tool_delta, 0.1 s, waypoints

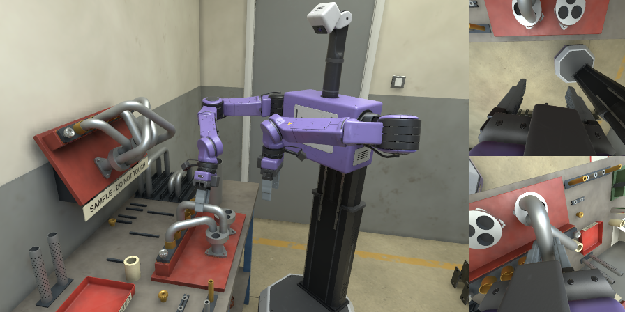R -101 548 921, -12 91 -40, -27 -42 -87, 27. L 129 472 913, 0 100 0, 38 0 92, 81. Base. Camera 1523, 1 36 93, 100 -2 0

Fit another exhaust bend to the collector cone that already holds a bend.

R500500500500499501515 L500500500500500500500 B500500500
